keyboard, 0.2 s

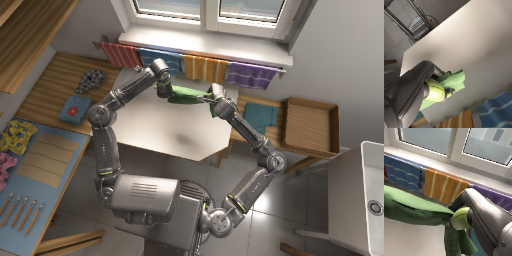R 23 804 511, -37 88 29, 24 -21 95, 0, tips 13 36 126, 19 50 125, 5 52 126, -12 46 120, -28 53 109. L -192 813 575, 7 73 68, 19 -68 71, 0, tips 16 -37 125, 21 -54 126, 5 -50 127, -12 -47 122, -28 -49 109. Base. Camera 1887, -6 92 39, 100 7 0

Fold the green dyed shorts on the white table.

R> a1 x1
